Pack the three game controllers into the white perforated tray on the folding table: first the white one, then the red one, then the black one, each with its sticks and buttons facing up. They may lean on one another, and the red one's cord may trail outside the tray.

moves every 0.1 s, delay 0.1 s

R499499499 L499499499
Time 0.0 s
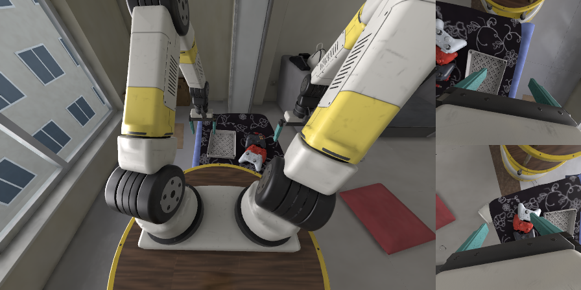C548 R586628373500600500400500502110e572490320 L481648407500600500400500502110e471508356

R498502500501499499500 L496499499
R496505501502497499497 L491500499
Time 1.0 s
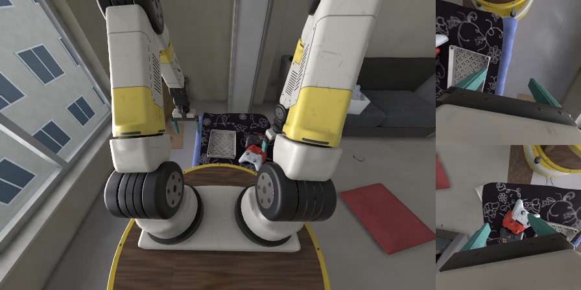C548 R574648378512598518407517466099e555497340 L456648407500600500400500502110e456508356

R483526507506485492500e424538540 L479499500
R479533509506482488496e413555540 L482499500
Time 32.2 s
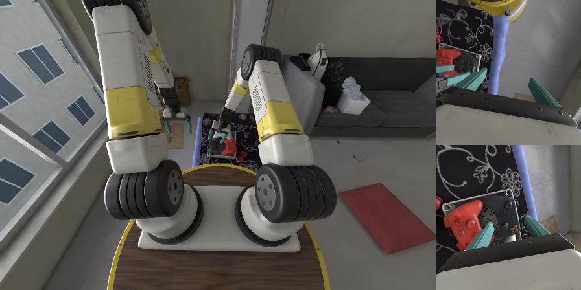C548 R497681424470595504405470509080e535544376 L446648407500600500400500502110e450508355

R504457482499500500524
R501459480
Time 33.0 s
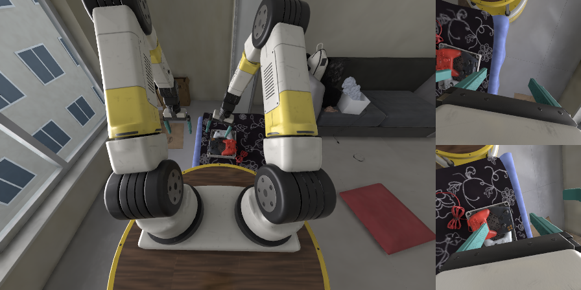C548 R498655412470595503405470509109e538517363 L446648407500600500400500502110e450508355

hold
hold
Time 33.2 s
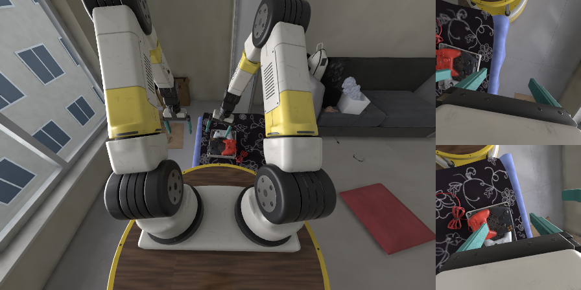C548 R498654412470595503405470509109e538517362 L446648407500600500400500502110e450508355

hold
hold
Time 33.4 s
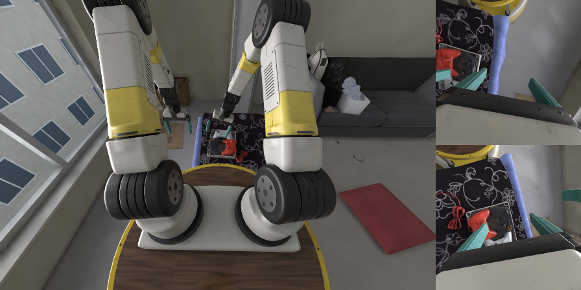C548 R498654412470595503405470509109e538517362 L446648407500600500400500502110e450508355

hold
hold
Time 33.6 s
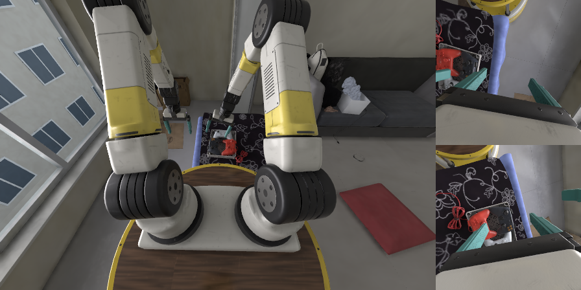C548 R498654412470595503405470509109e538517362 L446648407500600500400500502110e450508355

hold
hold
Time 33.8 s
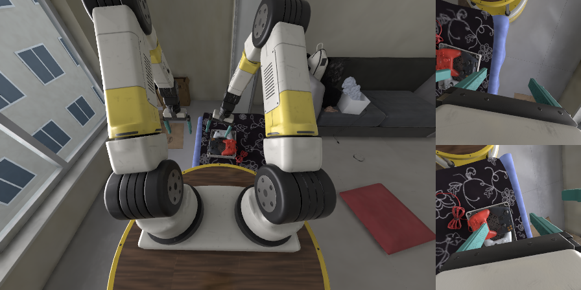C548 R498654412470595503405470509109e538517362 L446648407500600500400500502110e450508355

done
